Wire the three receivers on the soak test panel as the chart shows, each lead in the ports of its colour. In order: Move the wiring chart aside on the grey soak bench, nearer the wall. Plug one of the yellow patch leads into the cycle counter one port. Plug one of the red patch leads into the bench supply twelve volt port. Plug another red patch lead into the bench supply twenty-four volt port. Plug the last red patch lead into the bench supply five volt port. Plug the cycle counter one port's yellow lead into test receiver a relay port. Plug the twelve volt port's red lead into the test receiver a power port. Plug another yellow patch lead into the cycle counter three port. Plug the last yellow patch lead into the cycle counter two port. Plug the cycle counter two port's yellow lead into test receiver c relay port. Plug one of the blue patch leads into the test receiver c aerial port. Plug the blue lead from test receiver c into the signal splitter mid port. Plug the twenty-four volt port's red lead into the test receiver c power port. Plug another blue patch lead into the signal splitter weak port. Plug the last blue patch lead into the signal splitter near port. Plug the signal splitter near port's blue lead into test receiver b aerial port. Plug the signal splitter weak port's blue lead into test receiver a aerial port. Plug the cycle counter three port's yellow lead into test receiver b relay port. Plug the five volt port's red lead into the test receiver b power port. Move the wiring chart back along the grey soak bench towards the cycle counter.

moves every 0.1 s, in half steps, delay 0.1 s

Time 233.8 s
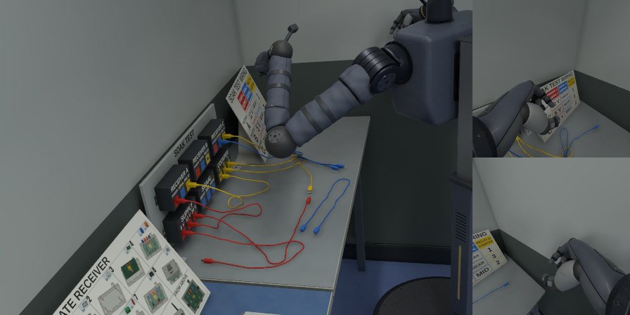C525 R636637783435575512493479598013t515527624i515566626m506544574r490540566l478539559e696678728 L514637718527575561577521440011t515471624i515435626m506456574r490460566l479461560e508658612

hold
E509500
E532500
E565500
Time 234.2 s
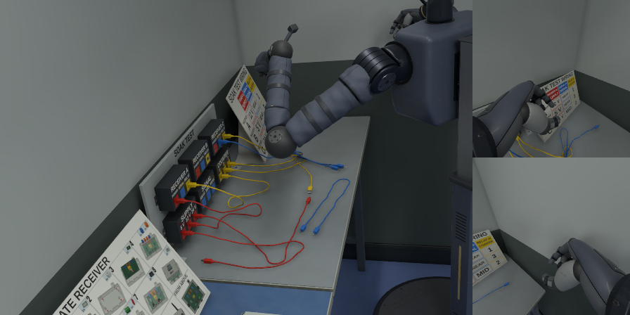C525 R636637782435575512493479598013t515527624i515566626m506544574r490540566l478539559e696678728 L514637717527575561577521440011t515471624i515435626m506456574r490460566l479461560e508658612

E599500
E624500
E636500
E633500
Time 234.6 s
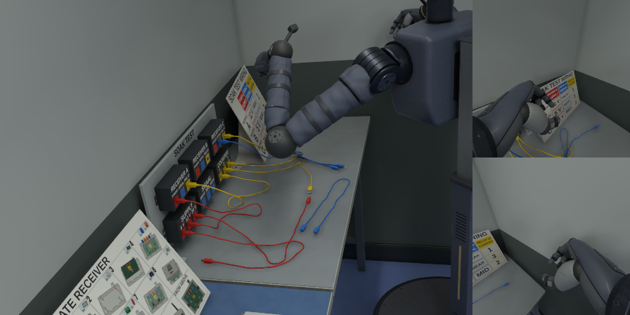C525 R636637782435575512493479598013t515527624i515566626m506544574r490540566l478539559e696678728 L514637717527575561577521440011t515471624i515435626m506456574r490460566l479461560e508658612

E616500
E586500
hold
hold
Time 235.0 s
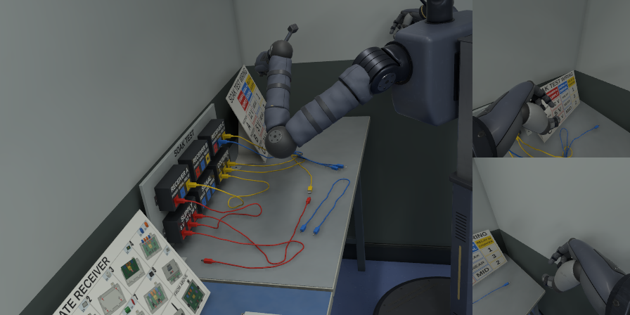C525 R636637782435575512493479598013t515527624i515566626m506544574r490540566l478539559e696678728 L514637717527575561577521440011t515471624i515435626m506456574r490460566l479461560e508658612

hold
hold
hold
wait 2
L508518516t500501500i500499499
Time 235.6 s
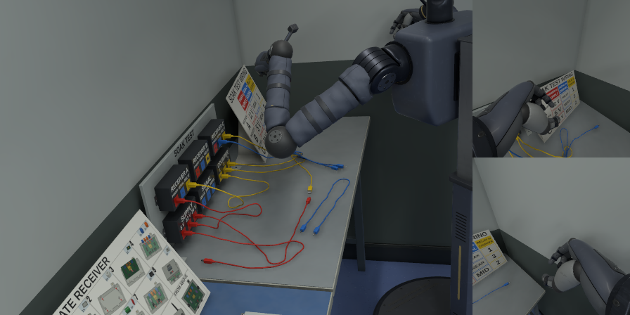C525 R636637782435575512493479598013t515527624i515566626m506544574r490540566l478539559e696678728 L514637717527575561577521440011t515471624i515435626m506456574r490460566l479461560e508658612

L516538535499500498500
L524558554498498497500
L530572567497498495500
L533578572497498495500
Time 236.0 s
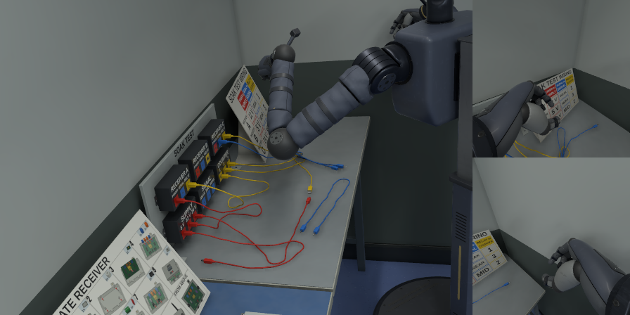C525 R636637782435575512493479598013t515527624i515566626m506544574r490540566l478539559e696678728 L517644724528575560578520440012t515472624i515434625m506456574r490460566l479461560e510662617

L533578572498496494500
L532578570498496494500
L533578572498496494500
L531578573497496495500
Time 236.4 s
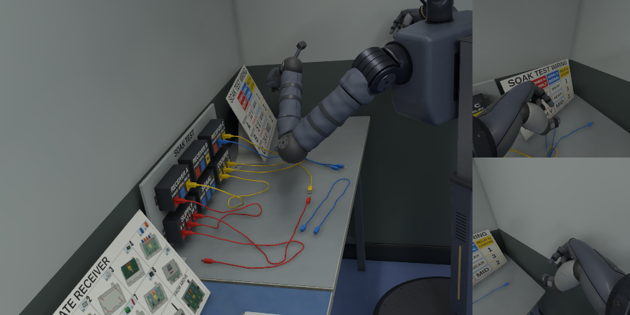C525 R636637783435575512493479598013t515527624i515566626m506544574r490540566l478539559e696678728 L523659737530575559579515441012t515472624i515434625m506456574r490460566l479461560e518672629

L533578572497496495500
L532578570498498494500
L532578570498498494500
L530578571497496495500
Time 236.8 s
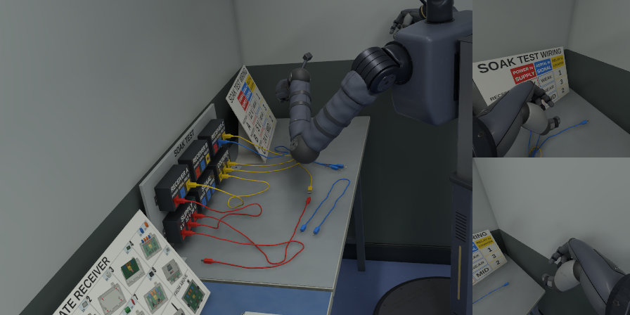C525 R636637783435575512493479598013t515527624i515566626m506544574r490540566l478539559e696678728 L531678755532575558581510442012t515472624i515434625m506456574r490460566l479461560e528679640

L530578571497496495500e546512551
L530580571498496494500e544508552
L530580571498496494500
L529580570498496494500
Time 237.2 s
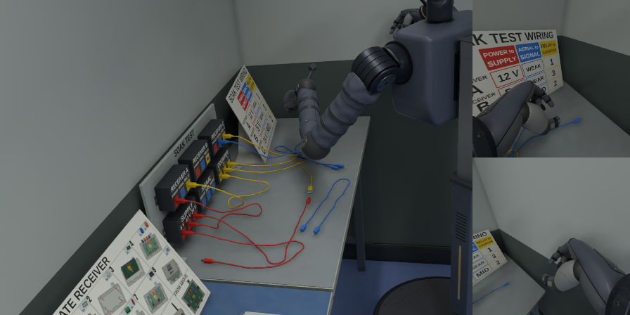C525 R636637783435575512493479598013t515527624i515566626m506544574r490540566l478539559e696678728 L538695770534575557582505444012t515472624i515434625m506456574r490460566l479461560e538682651

L528580565498496494500
L522574552499496496500
L518568538498498497500
L510556522499498498500
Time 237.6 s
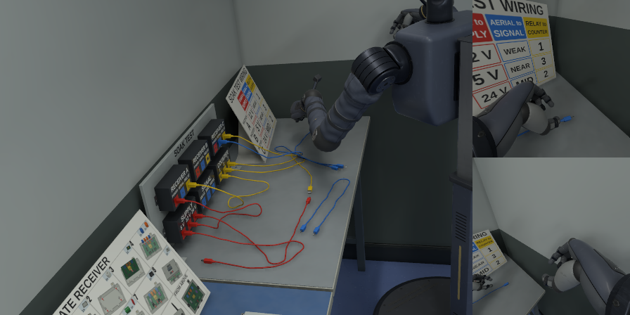C525 R636637783435575512493479598013t515527624i515566626m506544574r490540566l478539559e696678728 L544711784536574556584501445012t515472624i515434625m506456574r490460566l479461560e549682662

L502540511
L498522501
hold
L499502498
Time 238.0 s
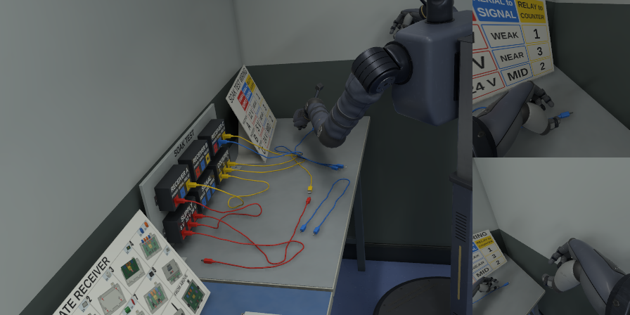C525 R636637783435575512493479598013t515527624i515566626m506544574r490540566l478539559e696678728 L546720787536574556584500446012t515472624i515434625m506456574r490460566l479461560e552681666

hold
L501500502
L508500512
L515506523
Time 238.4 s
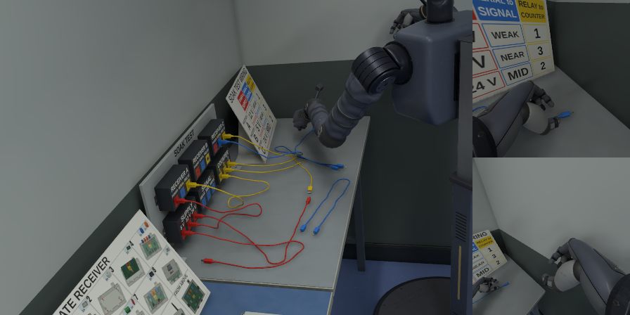C525 R636637782435575512493479598013t515527624i515566626m506544574r490540566l478539559e696678728 L546721787536574556584500446012t515472624i515434625m506456574r490460566l479461560e553682666

L521520532
L521534532
L513536520e511478531
L504530507e497484517
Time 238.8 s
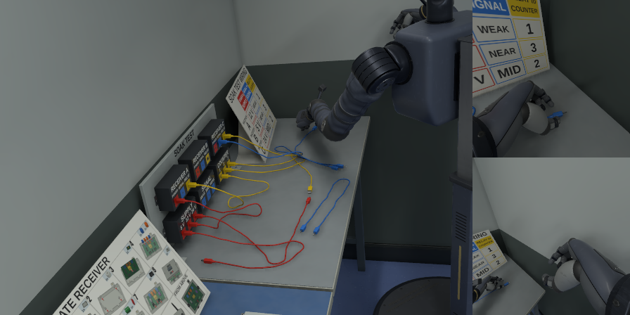C525 R636637782435575512493479598013t515527624i515566626m506544574r490540566l478539559e696678728 L549724792536574556584500446012t515472624i515434625m506456574r490460566l479461560e558678673

L497520499e493490507
L499512498e496494505
L500506500e497496502
hold
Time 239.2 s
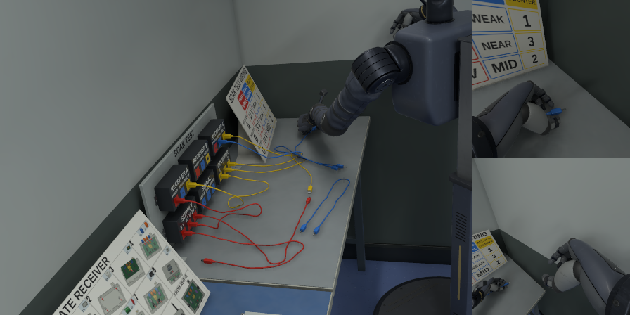C525 R636636782435575512493479597013t515527624i515566626m506544574r490540566l478539559e696678728 L550729794536574556584500446012t516473624i515434625m506456574r490460566l479461560e557675675

hold
Lt499496500i500502500
Li500503500
Lt499495500
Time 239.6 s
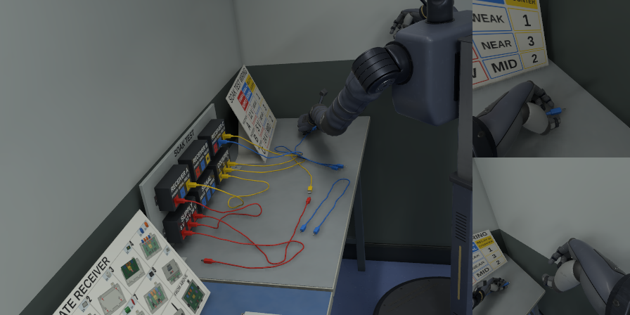C525 R636637782435575512493479598013t515527624i515566626m506544574r490540566l478539559e696678728 L550729794537574556584500446012t516472624i515435625m506456574r490460566l479461560e556675675

Lt499495500i500503501
Lt499495500i500503501
Lt499495500i501504500
Lt499495500i501506500
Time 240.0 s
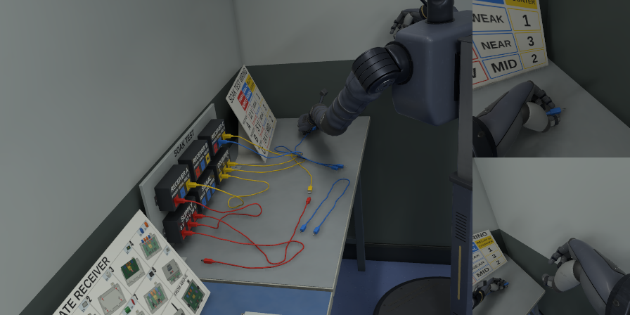C525 R636637782435575512493479598013t515527624i515566626m506544574r490540566l478539559e696678728 L550729794537574556584500446007t516468625i515437626m506456574r490460566l479461560e556675675

Lt499494500i501507500
Lt499497499i500502499
Lt499490496i501509496m500500499r500500499l500500499
Lt501481492i503518492m500500497r500500497l500500497
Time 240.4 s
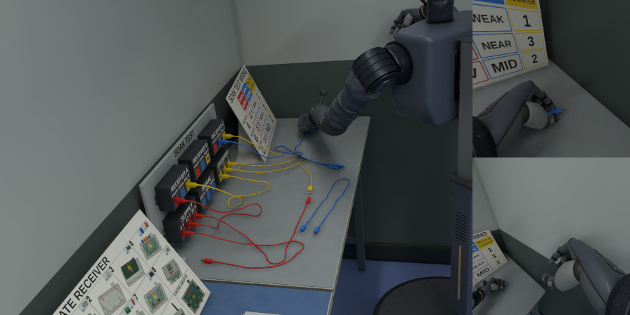C525 R636636782435575512493479597013t515527624i515566626m506544574r490540566l478539559e696678728 L550729794536574557584500446001t516465626i516441627m506456574r490460566l479461560e556675675

Lt501474489i504523489l501500497
Lt501475490m500500497r500500497
Lt501476490m500500497r500500497l501499497
Li503522490m500500497
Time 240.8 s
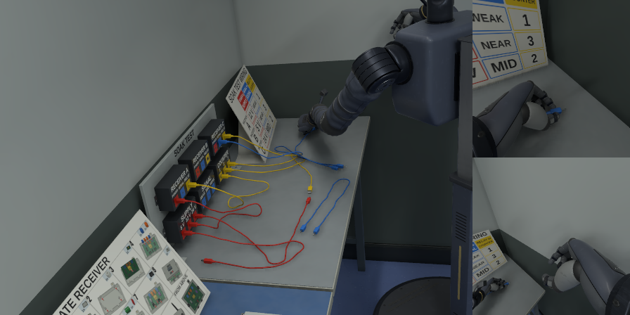C525 R636637782435575512493479598013t515527624i515566626m506544574r490540566l478539559e696678728 L550729794536574556584500446000t517464624i517443625m506456571r490460563l479461557e556675675

Lm500500497r500500497l500500498
Lm500500497r500499497l500500498
L497500499
L497486495m500500497r500499498l500499498
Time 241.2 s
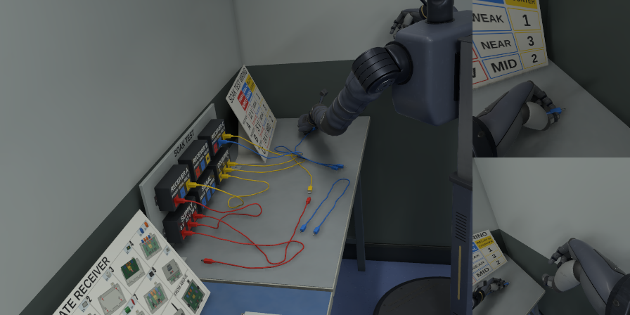C525 R636637782435575512493479598013t515527624i515566626m506544574r490540566l478539559e696678728 L550729794536574556584500446000t517464624i516443625m506456567r490460559l479461554e556675676

L496464493500498500500t501480492i504519492m500500497r500499498
L493430490500490500500t500487496i502512496
L492404484500482500500t500489497i501510497m500499498l500499499
L487396473500476500500i498512495r500499499e487514477
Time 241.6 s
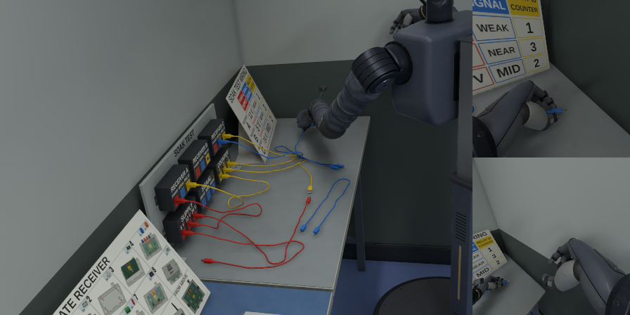C525 R636637783435575512493479598013t515527624i515566626m506544574r490540566l478539559e696678728 L549722793535574557586500449000t515463624i520442625m506456564r490458557l479460552e554677672

L483402463500472500500t503486495i501515494l500499499e488512479
L473420444500470500500t504483494i503517494r499499499e485516469
L462438427500470500500t504480492i503518493e475518459
L453464414500470500500t504478491i504520491e475522447
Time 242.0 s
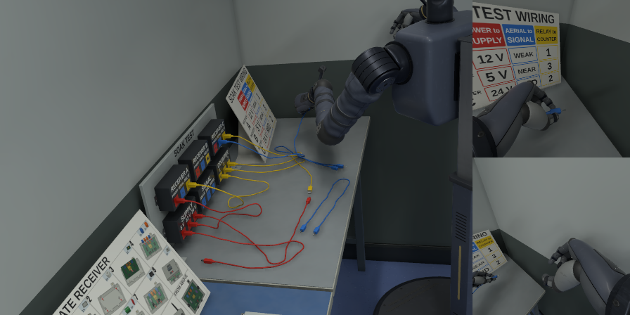C525 R636637783435575512493479598013t515527624i515566626m506544574r490540566l478539559e696678728 L545701785522574563594500466000t515464624i516442625m506455563r490458556l478458551e551680667

L451480408500470500500t503476490i504523489e480526441
L452490405500470500500t503477490e486528439
L450492406500470500500e489524440
L450494406499470498500t507477491e490520442
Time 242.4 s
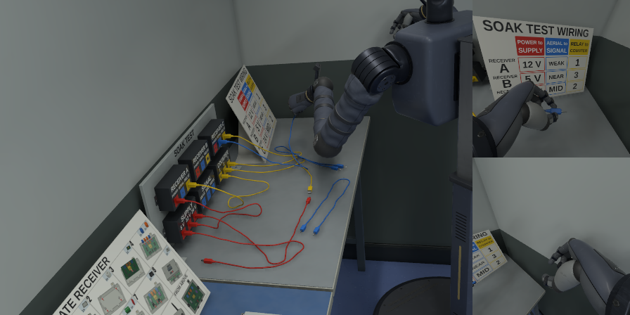C525 R636637782435575512493479598013t515527624i515566626m506544574r490540566l478539559e696678728 L534696766508574567599500488000t514463624i518442625m506455563r489457556l478458551e547686654

L449492404499470498500e490516442
L449488404498470501500e491514443
L450486406498470501500e492510448
L450484406500470500500e491508451
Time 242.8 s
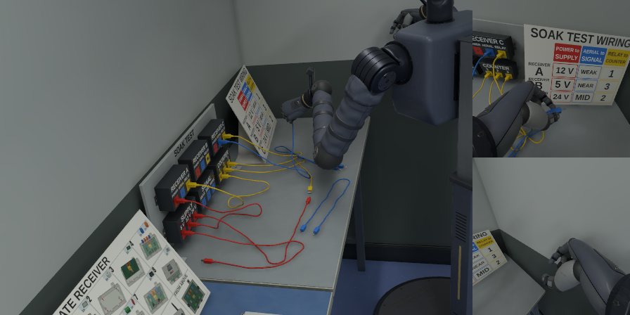C525 R636637782435575512493479598013t515527624i515566626m506544574r490540566l478539559e696678728 L523693746494574567600500509000t517464624i516443625m506455563r489457556l478458551e545689642

L450484406500468500500e491506451
L450484406500468500500e491504453
L448484407498470501500
L448484407497470499500t501476490i504522491
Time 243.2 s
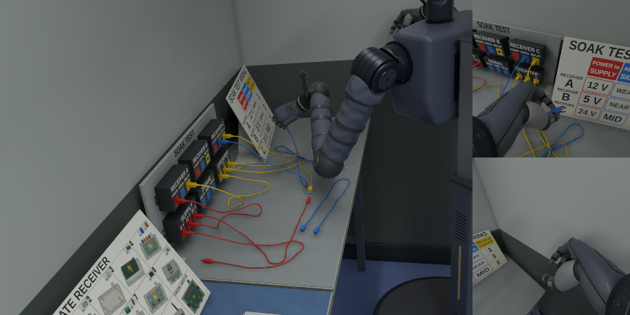C525 R636637782435575512493479598013t515527624i515566626m506544574r490540566l478539559e696678728 L512690726479574564595500531000t518463624i516443625m506455563r489457556l478458551e543691631

L451484408499470498500
L451482408500470500500e490496456
L448482407500468500500e488492456
L448486407498468501500e490492456
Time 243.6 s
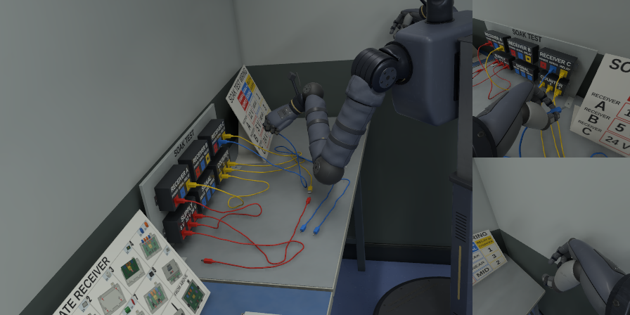C525 R636637782435575512493479598013t515527624i515566626m506544574r490540566l478539559e696678728 L501686706466574558586500551000t518463624i516442626m506455563r489457556l478458551e541691621

L448490407498470501500e495494456
L448496407500470500500e496496454
L448500407500470500500e501494454
L450508409498470501500t500477490i504523489e506494455
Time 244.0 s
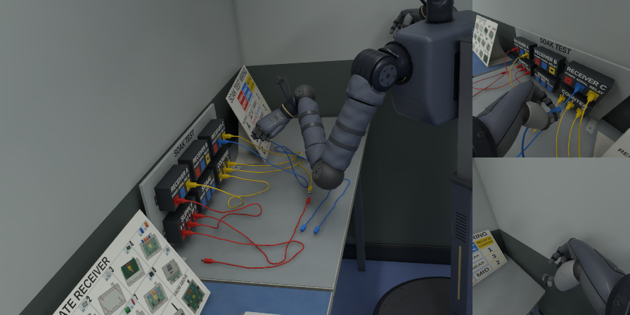C525 R636637782435575512493479598013t515527624i515566626m506544574r490540566l478539559e696678728 L490684686454574549573500569000t518463624i516442626m506455563r489457556l478458551e540689611

L450514409498468501500t500479492i504521491e509494456
L451520410500468500500t500477490i504523489e511496459
L450526413500470500500t501477490e512496463
L445540424500470500500t502477490e512500475
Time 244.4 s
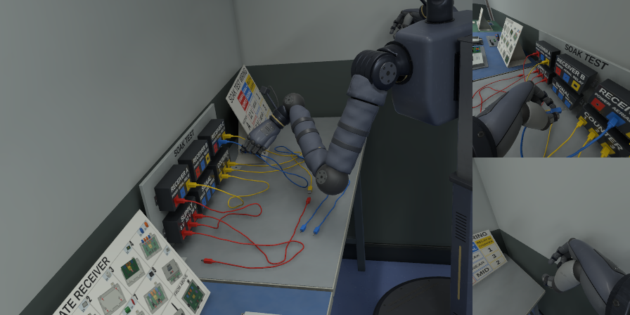C525 R636637782435575512493479598013t515527624i515566626m506544574r490540566l478539559e696678728 L479686666444574538556500583000t516463624i517442626m506455563r489457556l478458551e542688601

L442554438500470500500e511502491
L441570462500470500500e505508516
L445582486497472499500e500510536
L454580504498478501500e497510543
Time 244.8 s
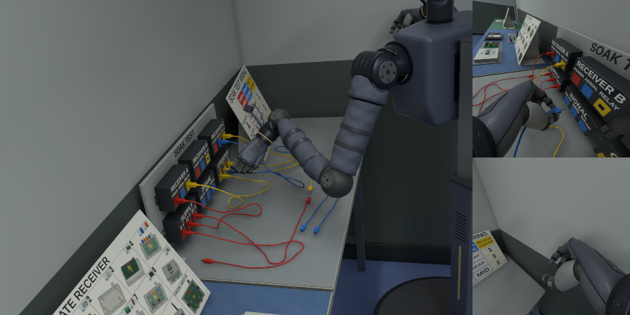C525 R636636782435575512493479597013t515527624i515566626m506544574r490540566l478539559e696678728 L466697652438574525536499593000t516463624i516442625m506455563r489457556l478458551e544689599

L464570511500486500500e496506538
L472554511
L479540509
L487528506
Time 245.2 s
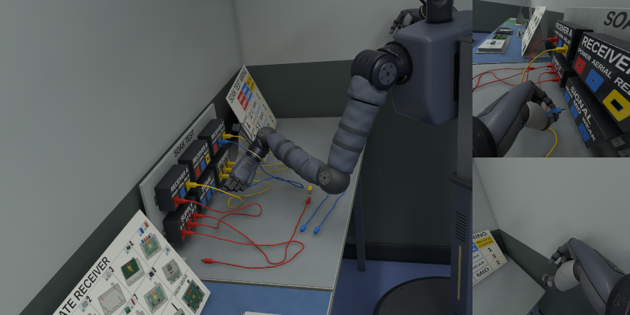C525 R636637783435575512493479598013t515527624i515566626m506544574r490540566l478539559e696678728 L457713652436575517525500597000t516463624i516442625m506455563r489457556l478458551e543690607

L492518505t502480492i503520491
Lt502487496i502513495
Lt501490497i502510497
L500500500r500499500
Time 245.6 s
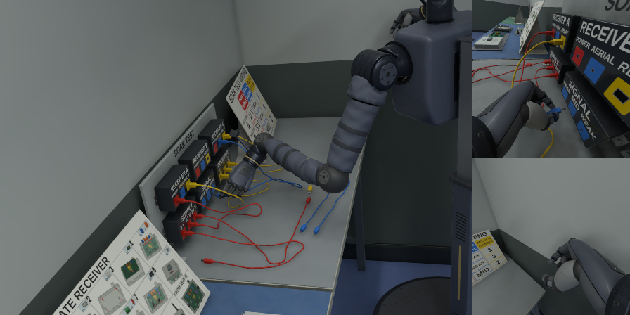C525 R636637782435575512493479598013t515527624i515566626m506544574r490540566l478539559e696678728 L455717653435574517526500597000t516463624i516442625m506455563r489457556l478458551e543691608

hold
L498500501
L491500504
L484500508
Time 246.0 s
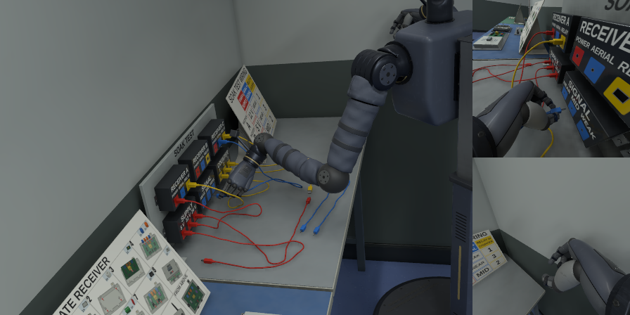C525 R636637782435575512493479598013t515527624i515566626m506544574r490540566l478539559e696678728 L455717654436574517526500597001t516464624i516442626m506455563r490457556l478458551e543691608

L486500507
L488500503
L491500501
L492498503
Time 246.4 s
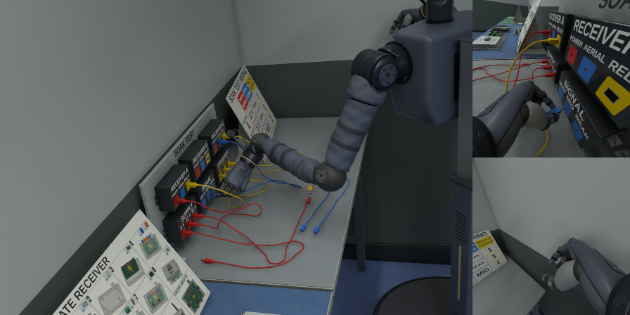C525 R636637783435575512493479598013t515527624i515566626m506544574r490540566l478539559e696678728 L452717655436575517526500597001t516464624i516442626m506455563r490457556l478458551e541690611

L492498503
L494500502i501511496
Lt502488496i502513495
Lt502486495i502515494
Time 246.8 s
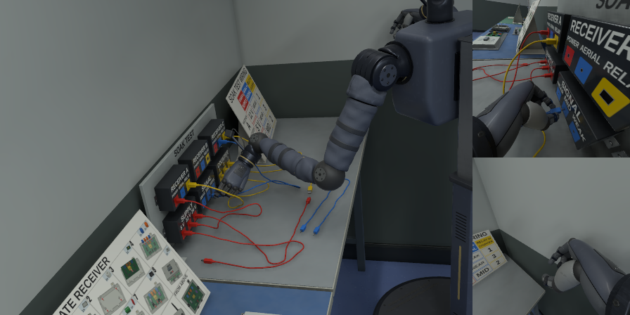C525 R636637782435575512493479598013t515527624i515566626m506544574r490540566l478539559e696678728 L451717655436574517526500597000t516464624i516442626m506455563r490457556l478458551e541690611

Lt503483494i503517493
Lt503481493i504519493
Lt503477491i504522491
L496500501t503476490i503523489
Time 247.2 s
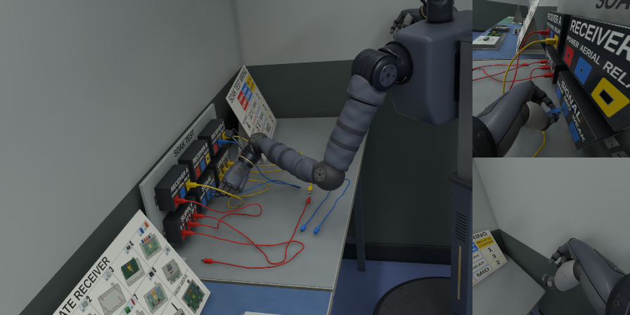C525 R636637782435575512493479598013t515527624i515566626m506544574r490540566l478539559e696678728 L451717655436574517526500597000t516464624i517442625m506455563r490457556l478458551e541690611

L494500502501502502500t503477491
L492500503
L491500504502500499500
L487500506502496499500
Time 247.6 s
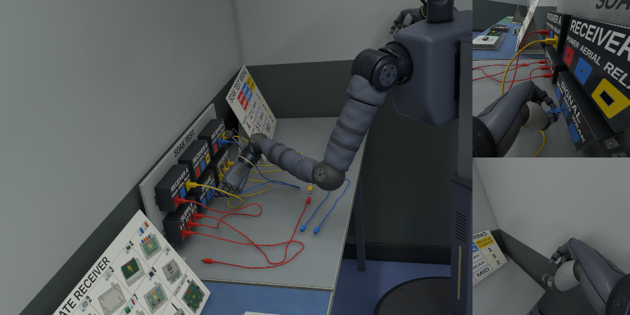C525 R636637782435575512493479598013t515527624i515566626m506544574r490540566l478539559e696678728 L451717655435574518526500597000t516463624i518442625m506455563r490457556l478458551e540690611

L489500505
Lt505477490
L491502504
hold
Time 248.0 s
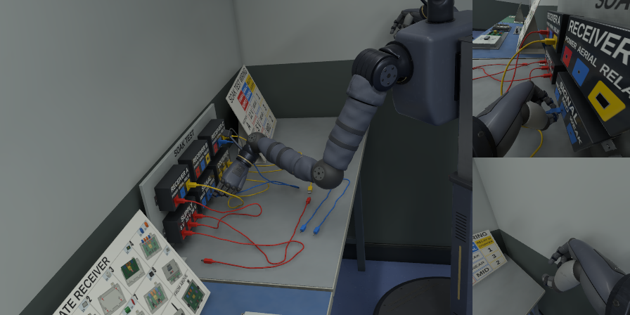C525 R636637782435575512493479598013t515527624i515566626m506544574r490540566l478539559e696678728 L450717655435574517524499597000t515463624i518442625m506455563r490457556l478458551e540689613

hold
L489502505503498501500t507474488i503526487
L487502506503496501500t508472487i504529486
L486500504500500500500t508471487
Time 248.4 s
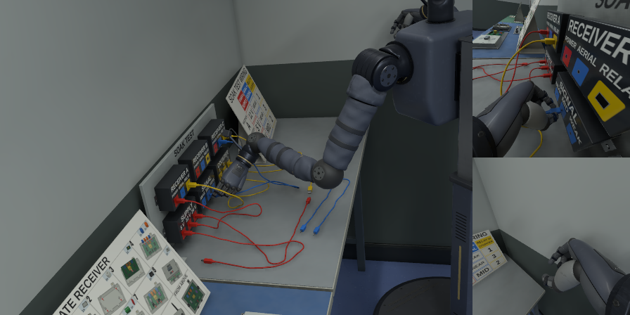C525 R636636782435575512493479597013t515527624i515566626m506544574r490540566l478539559e696678728 L449717656435574517523498597000t515463624i517442625m506455563r490457556l478458551e539689613

L486500504500504500500i506528486
L484500505503496501500
L486502507501488502500
L485504510501488502500
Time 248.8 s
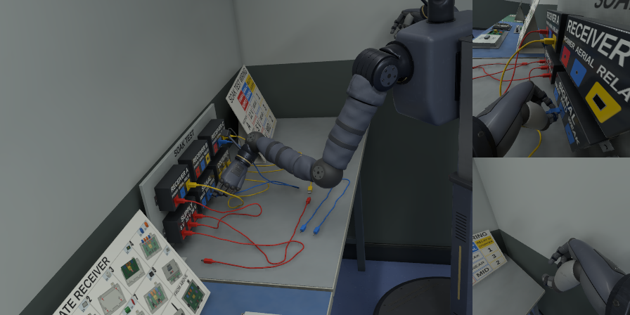C525 R636636782435575512493479597013t515527624i515566626m506544574r490540566l478539559e696678728 L449716656436575516522498597000t514462624i516442625m506455563r490457556l478458551e539689615

L487508509
L489506502500506500500
L489504498500514500500e494496473
L488504500
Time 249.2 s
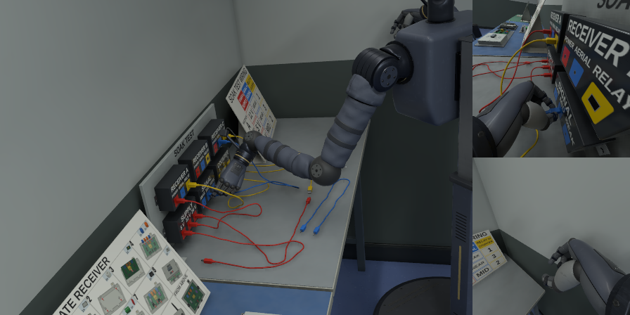C525 R636637782435575512493479598013t515527624i515566626m506544574r490540566l478539559e696678728 L448717657434574513517498598000t515462624i516442625m506455563r490457556l478458551e539689617

L488502503500498500500
L489502505
hold
hold
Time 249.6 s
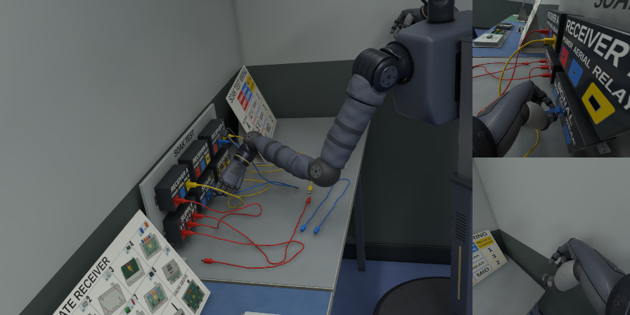C525 R636636782435575512493479597013t515527624i515566626m506544574r490540566l478539559e696678728 L448717656435575515521498598000t515462624i516442625m506455563r490457556l478458551e538689616

hold
L497502499t509472487
L505500497
hold
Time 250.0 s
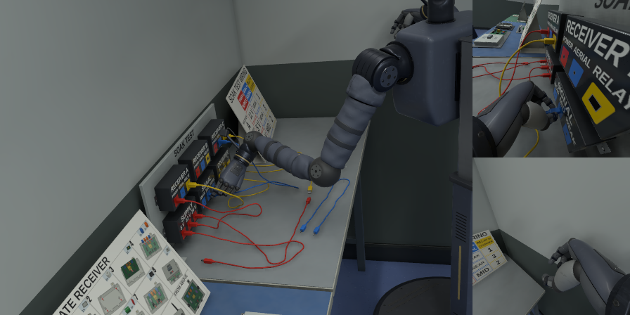C525 R636637782435575512493479597013t515527624i515566626m506544574r490540566l478539559e696678728 L448717656435575515521498598000t515462624i516442625m506455563r490457556l478458551e538689615

L500500500t506478491i504523490
Lt501492498i501508498
Lt499501500i499499500
Lt499502500i499498500
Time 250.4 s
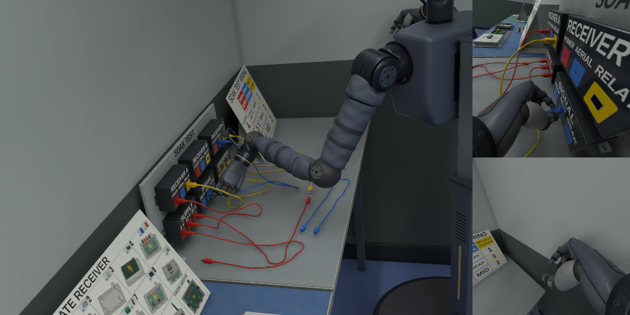C525 R636637782435575512493479598013t515527624i515566626m506544574r490540566l478539559e696678728 L448717656435574515521498598000t517463624i517441626m506455563r490457556l478458551e538689615

Lt500503499i499497499
Lt500504500i499497500
Lt500506500i499495500m500502503r500502503l500501504
Li500497500m500501504r500501503l500501503
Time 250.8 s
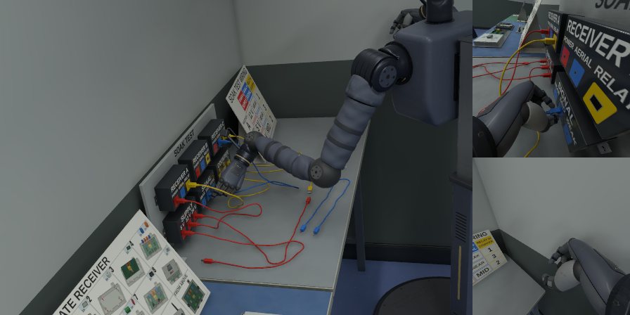C525 R636637782435575512493479598013t515527624i515566626m506544574r490540566l478539559e696678728 L448717656435574515521498598005t515466624i515438625m506455563r490457556l478458551e538689615

Lm500501507r500502506l501502506
Lr500501503l501500503
Lm500500503r500500502l500500503
Lm500500502r500500502l500500502
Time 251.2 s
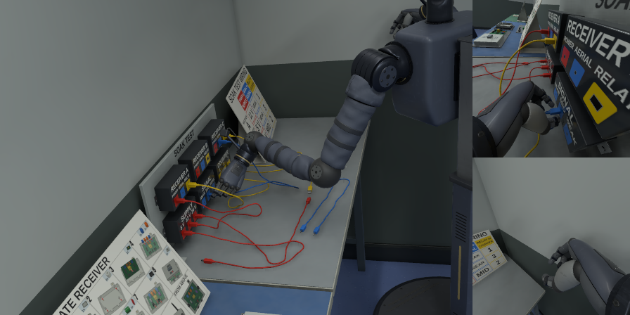C525 R636637782435575512493479598013t515527624i515566626m506544574r490540566l478539559e696678728 L448717656435574515521498598010t515471624i515435625m506457569r490459562l478460556e538689615

Lm500500502
Lm500500502r500500502
Lm500500502r500500502l501500501
L502496499t500501500i500499500m500500502
L508480497500504500500m500500502
L514462493500508500500r500501501l500501501
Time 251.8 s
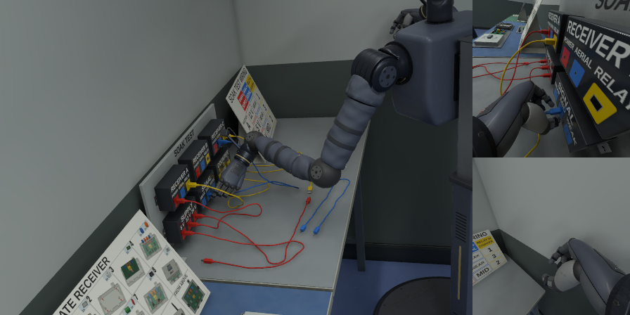C525 R636637782435575512493479598013t515527624i515566626m506544574r490540566l478539559e696678728 L449716656435575516521498598011t515471624i515434625m507457573r490459565l479460559e538689615

L519446490499520498500
L523440487498530497500
L524436486498536497500e499482429
L526438488498538497500e496478428
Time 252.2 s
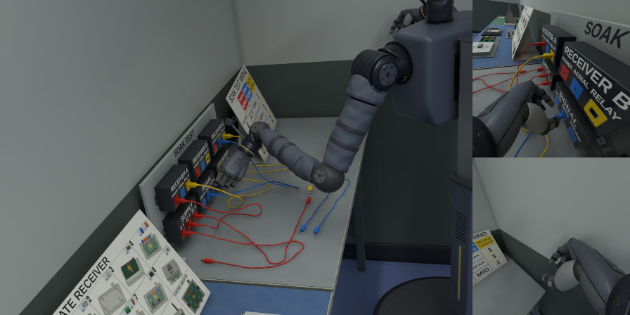C525 R636637782435575512493479598013t515527624i515566626m506544574r490540566l478539559e696678728 L453705654440576525537498593012t515472624i515434625m507457574r490460566l478461560e539688606

L528440489497538495500e498476432
L530444487498536497500e503476436
L535448484498536497500
L541454482498538497500
